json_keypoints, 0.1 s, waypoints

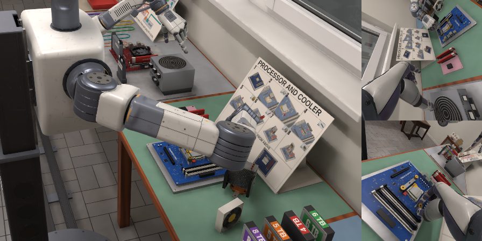R 484 -105 50, 0 0 -100, -24 97 0, 2, tips 14 34 124, 16 58 126, 7 44 65, -10 42 57, -22 42 52. L 519 319 242, 32 12 -94, -34 94 0, 65, tips 15 7 124, 15 -101 125, 6 -44 74, -10 -40 66, -21 -39 60. Camera -167 -1168 1008, 37 74 -56, 92 -39 8
{"right": {"points": [484.0, -104.9, 169.7, 486.3, -115.8, 49.7, 480.8, -94.2, 49.7], "thumb": [14.3, 33.8, 124.1], "index": [15.7, 58.1, 125.9], "middle": [6.7, 44.0, 65.1], "ring": [-10.3, 42.2, 57.0], "little": [-21.8, 41.6, 51.9]}, "left": {"points": [480.1, 305.1, 355.0, 504.0, 358.7, 242.1, 533.0, 279.3, 242.3], "thumb": [15.2, 7.3, 124.1], "index": [15.2, -100.6, 125.3], "middle": [6.4, -43.9, 74.4], "ring": [-10.0, -40.0, 65.9], "little": [-21.1, -38.6, 59.8]}}

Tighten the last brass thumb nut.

{"right": {"points": [484.1, -105.2, 169.2, 485.0, -114.5, 49.2, 483.1, -94.6, 49.3], "thumb": [16.1, 41.1, 122.1], "index": [17.6, 50.6, 123.0], "middle": [6.6, 44.0, 64.9], "ring": [-10.6, 41.6, 57.6], "little": [-21.1, 40.2, 53.1]}, "left": {"points": [480.1, 304.8, 354.4, 504.2, 358.7, 241.7, 533.2, 279.4, 241.6], "thumb": [15.2, 7.4, 124.1], "middle": [6.4, -44.1, 73.8], "ring": [-10.1, -39.9, 65.7], "little": [-20.8, -38.6, 59.9]}}
